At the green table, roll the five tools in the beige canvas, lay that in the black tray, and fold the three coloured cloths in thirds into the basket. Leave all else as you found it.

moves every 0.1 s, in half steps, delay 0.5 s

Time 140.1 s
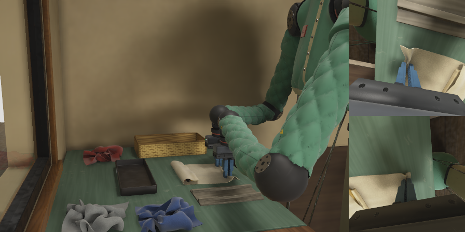C510 R548617589500600500597500524002e629570684 L553617555500600500403500476007e565568431

hold
hold
hold
L502502496
hold
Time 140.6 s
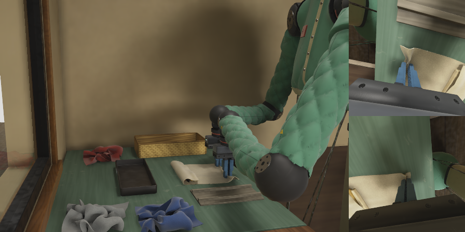C510 R548617589500600500597500524002e629570684 L553617555500600500403500476007e566568431

hold
hold
L502504498
hold
hold
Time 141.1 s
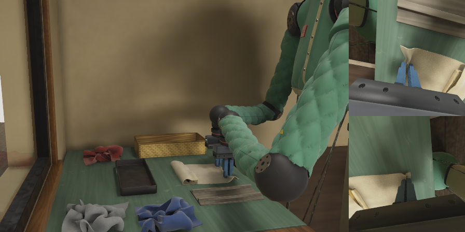C510 R548617589500600500597500524002e629570684 L553617555500600500403500476007e565568431

hold
L502502496
hold
hold
L502504498
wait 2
L502502496
hold
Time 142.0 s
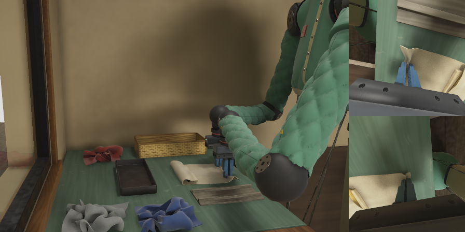C510 R548617589500600500597500524002e629570684 L553617555500600500403500476007e565568431

hold
L502504498
hold
hold
hold
L502502496
hold
hold
hold
L502504498
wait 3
L502502496
hold
hold
R500486500 L500488496500498502500
R498472498500500502500 L500474496500498504500
R496460498500500504500 L498462496498500506500
R496458498500500506500 L498460496498500506500
R494458496498500506500 L496462496498500506500
R492458496498500506500 L492462494498500506500
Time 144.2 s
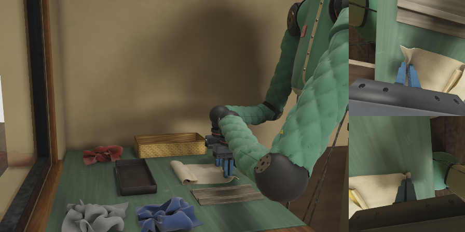C510 R548617589500600500597500524002e629570684 L553617555500600500403500476007e566568431

R490458496500500506500 L488460495498500506500
R486458495500500506500 L488460495498500506500
R482458493e475506489 L486462493
R480456493e473508487 L482462493
R476458493500500502500e467508485 L478462491500500502500
